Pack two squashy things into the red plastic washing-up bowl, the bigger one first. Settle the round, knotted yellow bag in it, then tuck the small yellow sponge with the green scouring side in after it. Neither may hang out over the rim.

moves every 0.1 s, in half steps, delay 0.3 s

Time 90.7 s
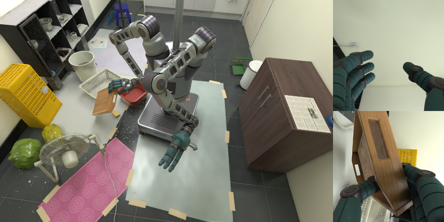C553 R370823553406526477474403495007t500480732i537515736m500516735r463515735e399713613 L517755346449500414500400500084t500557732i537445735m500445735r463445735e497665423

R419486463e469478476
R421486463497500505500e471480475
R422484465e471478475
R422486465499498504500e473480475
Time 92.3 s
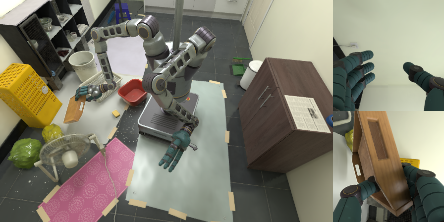C553 R300818521407530477471404494007t500481732i537515736m500516735r463516735e374692588 L517755346449500414500400500084t500557732i537445735m500445735r463445735e497665423

R422484465500500502500e489498465
R422482465e492500469
R420482465e493504463
R420484465e494508458
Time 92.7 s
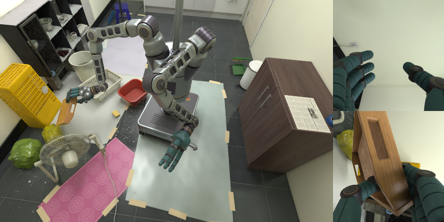C553 R281816512408531477470405494007t500481732i537515736m500516735r463516735e370690580 L517755346449500414500400500084t500557732i537445735m500445735r463445735e497665423

R420482465499500504500e493508455
R422482465e498512460
R424482466e500514457
R429484469499500504500e502516459
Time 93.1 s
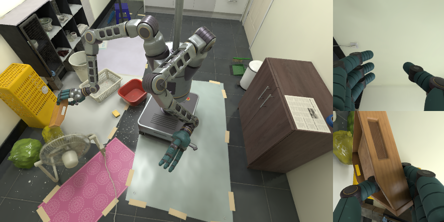C553 R265815505408531477469405494007t500481732i537515736m500516735r463516735e368689571 L517755346449500414500400500084t500557732i537445735m500445735r463445735e497665423

R440486475e502518461
R453486481e504518467
R476486491499502504500e504514481
Re505512493
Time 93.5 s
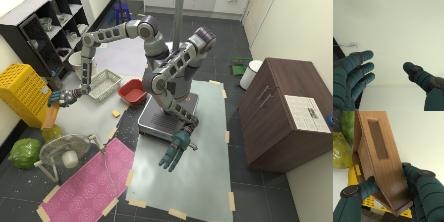C553 R250813498408532477469405494007t500481732i537515736m500516735r463516735e367691563 L517755346449500414500400500084t500557732i537445735m500445735r463445735e497665423

hold
hold
hold
hold
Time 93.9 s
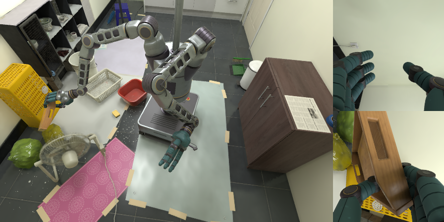C553 R246813496408533478468405494007t500481732i537515736m500516735r463516735e367691561 L517755346449500414500400500084t500557732i537445735m500445735r463445735e497665423

R500492500
hold
hold
hold
R500492498499500506500
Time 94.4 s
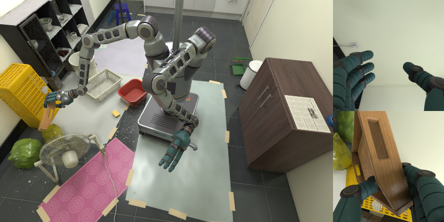C553 R246813496408532478468405494007t500481732i537515736m500516735r463516735e367691561 L517755346449500414500400500084t500557732i537445735m500445735r463445735e497665423

R496496493
R495500485503500505500
R492504479505502503500
R489506474504502501500
R487508468506502501500
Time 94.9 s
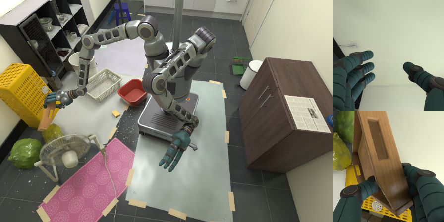C553 R245814495408532478469405493007t500481732i537515736m500516735r463516735e367693558 L517755346449500414500400500084t500557732i537445735m500445735r463445735e497665423

R487510468508504500500
R487510468508504500500
R490510471506502499500
R498512478506502499500
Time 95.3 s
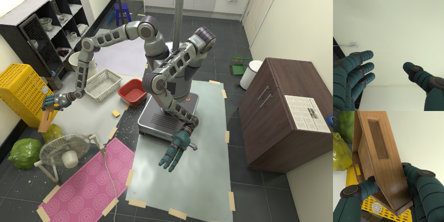C553 R242818488409536481466407487007t500481732i537515736m500516735r463516735e367696550 L517755346449500414500400500084t500557732i537445735m500445735r463445735e497665423

R505512485504502497500
R513512493503502495500
R521514502503502493500
R527518505502502491500e502500500
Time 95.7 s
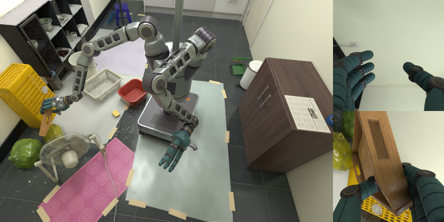C553 R240822483410540484463409484007t500481732i537515735m500516735r463516735e369699542 L517755346449500414500400500084t500557732i537445735m500445735r463445735e497665423

R528518507502502489500e500496502
R526516507502502487500e498492500
R526514507503502485500e495484497
R528514507503504483500t500522490m500491496r500490496e495480495
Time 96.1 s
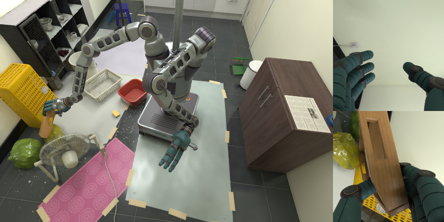C553 R244827484412546487456412482006t500481732i537514735m500514734r463514734e368697542 L517755346449500414500400500084t500557732i537445735m500445735r463445735e497665423

R528512507502504481500e493474493
R530510508504504479500e492470489
R531508510504502481500e492472489
R531506510503502485500e496474491
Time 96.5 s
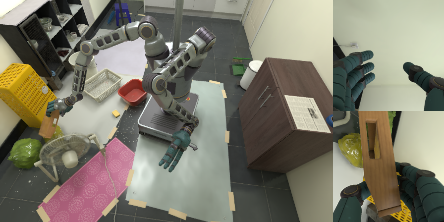C553 R250832486419558489445419482004t500480732i537512734m500513733r463513733e366692543 L517755346449500414500400500084t500557732i537445735m500445735r463445735e497665423

R533508512502502487500t500523490i500491496m500493498e495486495
R537506511502502489500e496486499
R540508516504504487500e496484499
R542508518503504485500e496478499
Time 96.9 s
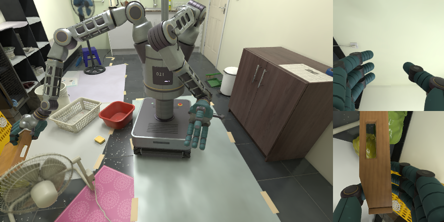C536 R246714464429565473443425466004t500481732i537512734m500513733r463513733e339566544 L535634391471500404500400500084t500557732i537445735m500445735r463445735e496544461

R539506530t500520491i500487495m500490496e494476502
R542506534507502486500e492472504
R546506540e492468506
R546502542507504486500e492468508
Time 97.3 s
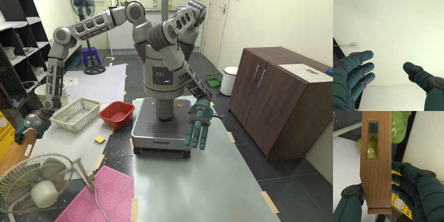C536 R252716469430566474442426467004t500483731i537515734m500515734r463514734e337565548 L535634391471500404500400500084t500557732i537445735m500445735r463445735e496544461

R546502544e492468508
R544504544e492468508
R544504542509504488500t500519492i500484494e492472506
R544502542e492472504
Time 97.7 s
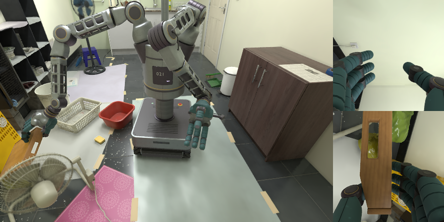C536 R261716475430567474441426468004t500483731i537516735m500515734r463514734e336563553 L535634391471500404500400500084t500557732i537445735m500445735r463445735e497544461

R544502542509506486500e494470504
R540500540e494470502
R536502536e494472498
R531504530e496476492
